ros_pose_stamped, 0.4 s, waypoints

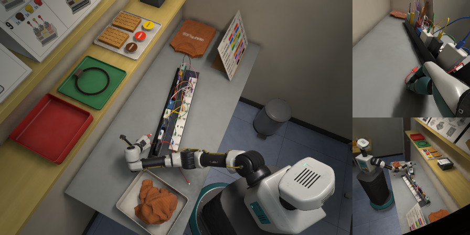R 374 -645 16, 11 -38 -92, -96 -27 0, 0, tips 15 41 126, 17 51 125, 6 44 69, -10 40 62, -21 40 56. Base. Camera 425 -103 1352, -22 -40 -89, -89 45 2
pose: {position: {x: 0.3737, y: -0.6446, z: 0.0158}, orientation: {x: 0.781, y: -0.591, z: 0.161, w: 0.119}}
gripper: {position: 0.0000}
thumb: {thumb_x: 0.0152, thumb_y: 0.0414, thumb_z: 0.1259}
index: {index_x: 0.0167, index_y: 0.0509, index_z: 0.1253}
middle: {middle_x: 0.0064, middle_y: 0.0437, middle_z: 0.0695}
ring: {ring_x: -0.0099, ring_y: 0.0400, ring_z: 0.0616}
little: {little_x: -0.0208, little_y: 0.0398, little_z: 0.0556}
base: {forward: 0.0000, left: 0.0000, turn_left: 0.000}

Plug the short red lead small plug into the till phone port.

pose: {position: {x: 0.3736, y: -0.6440, z: 0.0205}, orientation: {x: 0.789, y: -0.581, z: 0.162, w: 0.117}}
thumb: {thumb_x: 0.0155, thumb_y: 0.0569, thumb_z: 0.1210}
index: {index_x: 0.0188, index_y: 0.0391, index_z: 0.1212}
middle: {middle_x: 0.0064, middle_y: 0.0437, middle_z: 0.0648}
ring: {ring_x: -0.0098, ring_y: 0.0407, ring_z: 0.0573}
little: {little_x: -0.0211, little_y: 0.0404, little_z: 0.0524}
base: {forward: 0.0003, left: -0.0004, turn_left: 0.000}
